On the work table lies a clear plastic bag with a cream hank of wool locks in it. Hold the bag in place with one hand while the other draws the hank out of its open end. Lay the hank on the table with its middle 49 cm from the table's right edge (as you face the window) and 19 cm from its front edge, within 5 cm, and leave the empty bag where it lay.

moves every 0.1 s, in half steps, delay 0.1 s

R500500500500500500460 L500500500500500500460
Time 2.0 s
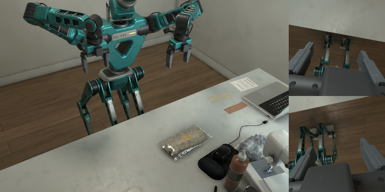C538 R454681525500600500417500444094e386631552 L548682546500600500417500444094e569639616

R496508500500502496460 L507510494496500498460
R489522499501506489460 L516526485492500494460
R483540494502510481460 L530546474485498489460
R481556489502512472463 L542564462480498486460
R485566484502514468500 L550574460476498484460
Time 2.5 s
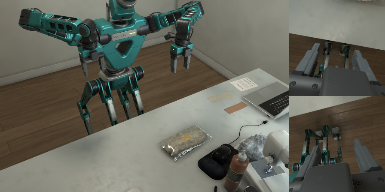C538 R451689524515599500415513450061e375644551 L554692541507599490418500443060e573643616

R494568480502516468500 L551576458477498483460e520524505
R505564476503516470500 L550572460477498483460e514522502
R514560471503514470500 L549568461476498484460e515524501
R523556466500514471500e504660478 L549566461476498484467
R531554464501514470500e516642490 L550568460476498484500
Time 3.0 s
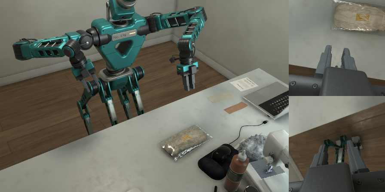C538 R453706516543590498416539462042e367684546 L568711530523592469419500442015e577650616

R536552462504516469500e516612503 L550572460476498484500
R542546458502516468500 L549572461477498483500
R547542458502516468500 L548574461482498487500
R551540458502516468500e511546510 L545574462490498493500
R556540456501514474500e520534496 L542576462
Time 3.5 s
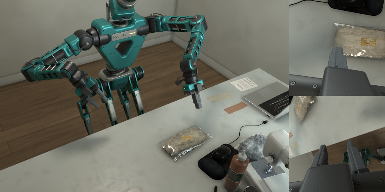C538 R465719505568573492428565476042e371706548 L581732519534582454420500440000e579662611

R561540451501508483500e537536478 L537574464
R567542448501504489500e558544466 L530566470
R571542448e573548462 L519546478
R575540449 L510524487
R579538449
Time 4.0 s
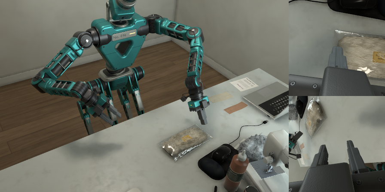C538 R484731491574567490433571479042e388718539 L588747511535582454420500440000e575674605

R581536450 L501502498
R582534453
R584532454
R585530456
R586528459
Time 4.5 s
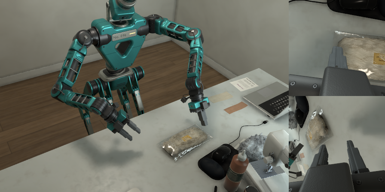C538 R507741478574567490433571479042e413723531 L588747511535582454420500440000e575674604

R586526463
R574522471
R551514482
R528506489
R511502496
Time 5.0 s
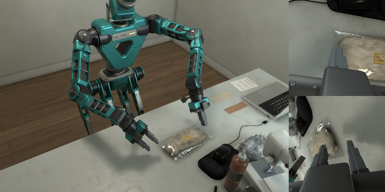C538 R524746472574567490433571479042e431721529 L588747511535582454420500440000e575674604

hold
hold
hold
hold
L499514506500496500500
L497528512500494500500
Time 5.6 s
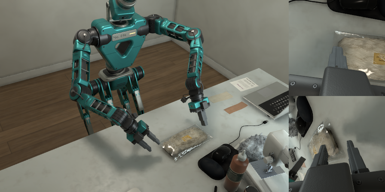C538 R524746472574567489433571479042e432721528 L588748512535582454421500439000e575675604

L496532509500494500500
L498526504500494500500
L499522502e493506492
L502516501
L500514500
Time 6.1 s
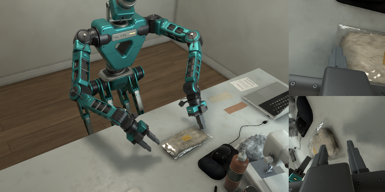C538 R524746472574567490433571479042e432721528 L588755513537582456423500436000e574677603

L498516499
L500510500
L500504500
hold
hold
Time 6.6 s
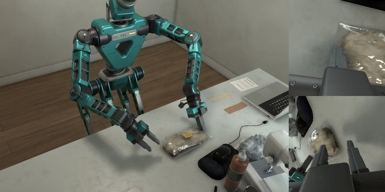C538 R524746472574567489433571479042e432721528 L588757513537582456423500436000e574679603

hold
L500506500
L500510500
L500512500
L500514500
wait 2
R501502498 L499516502
R504506495
R513512491
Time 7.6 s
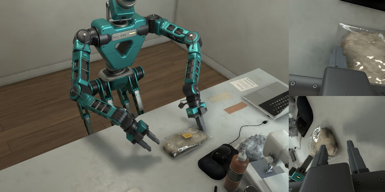C538 R524746472574567489433571479042e432721528 L588757513537581455423500436000e574679603

R520516490499498502500
R527520491499496502500
R534518494
R538512500500498500500
R539508507500498500500
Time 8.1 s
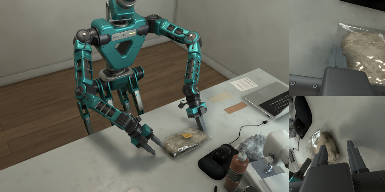C538 R530750470574567491433571477042e440719528 L588757513537581455423500436000e574679603

R538506514500496500500
R537506515
R533506515500498500500
R526508515
R517510510
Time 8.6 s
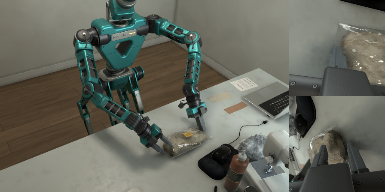C538 R541751474574567493434571475042e449717530 L588757513537581455423500436000e574679603

R508510506500498500493
R504512502
R502512501
R503512499500500500493
R503514499
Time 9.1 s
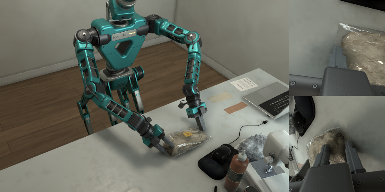C538 R543753475574567493434571474035e449717530 L588757513537581455423500436000e574679603

R500514500501500503493
R500518500
R500518500501500503493
R500520500
R500520500501500503493
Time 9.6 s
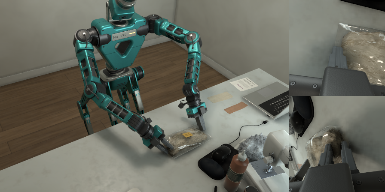C538 R543755475574567493434571474020e450717530 L588757513537581455423500436000e574679603

L500518500
R501518503501500503493
hold
hold
hold
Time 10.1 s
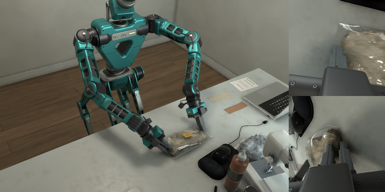C538 R543755475575566493434571474014e450718531 L588757513537581455423500436000e574679602

R490514493501502503495e500506504
R477512483
R458506471501504503500
R438500462501508503495
R426498460501508503500
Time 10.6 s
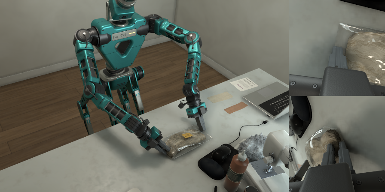C538 R537755471574566492434571476010e445719530 L587757513537581455423500436000e574679602

R419498461499508502500
R415496464499508502500 L501516503
R415496469501508503497
R414494472501508503497
R409494477500508500497e436512505
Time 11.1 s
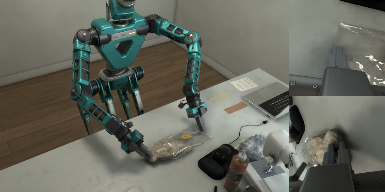C538 R514753462573567486431570482010e428720528 L587757513537581455423500436000e574679603

R406496480500508504497
R403498481502510510497
R402498482505510513497
R401500484504508515497
R400500486504508515497
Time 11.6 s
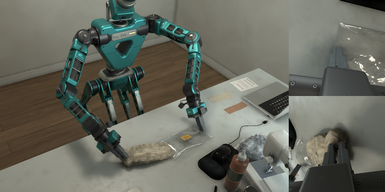C538 R487752457566573481425565489009e410719529 L587757513537581455423500436000e574679603

R400502488506510516497
R399502490506510516500
R399504490507510514497
R401506490507508514500e461484508
R402508491507508514500e468486507
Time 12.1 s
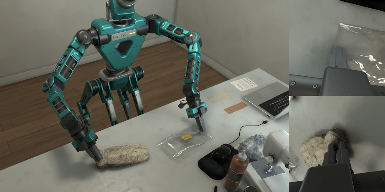C538 R458752454553582479416554499009e396714532 L587757513537581455423500436000e574679603

R409508492507508514500
R419508493505508513500
R443508493503506508500
R467506495502504505500
hold
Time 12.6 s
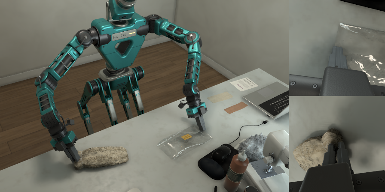C538 R438753452544588479411546507009e390710533 L587757513537581455423500436000e574679603

R496504498501500503500
hold
hold
hold
R503504499502500501521
hold
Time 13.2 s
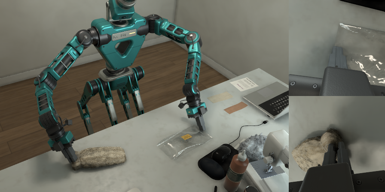C538 R436753452543588480411545507009e390710533 L587757513537581455423500436000e574679603

hold
hold
hold
hold
R500500500500500500530 L501514503
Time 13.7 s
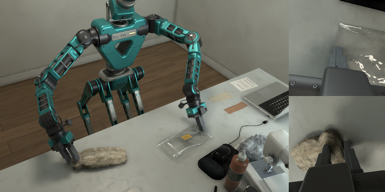C538 R436754452542588480411544508030e391710533 L587757513537581455423500436000e574679603

R494492504 L500500504
R484480510 L499484506502500501540
R479460521 L498456510499500502540
R475448530 L495436520499500502540
R480446537 L494434531500498500540e518446528
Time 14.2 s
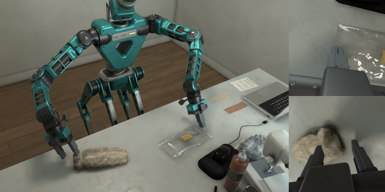C538 R432746457542588480411544508060e383706536 L587749516536582455423499436009e577673606

R486446540500500500500 L492440536500500500540
R490448540 L490446540502500501540
R493452539 L492454540502500501533
R495466529 L492466531
R499478517 L495480520
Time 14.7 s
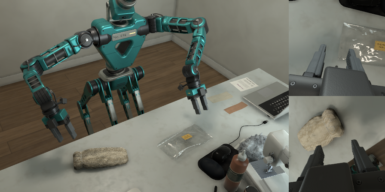C538 R429732467542588480411544508060e372695542 L584735526536582456423500436054e582662616

R501490507 L498492508
hold
hold
L500502500
hold
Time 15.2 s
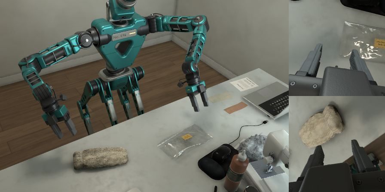C538 R429731468542588480411544508060e371694543 L584734527536582456423500436060e582661617

hold
hold
hold
hold
hold
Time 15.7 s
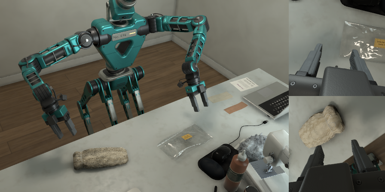C538 R429731468542588480411544508060e371694543 L584734527536582456423500436060e582661617

done
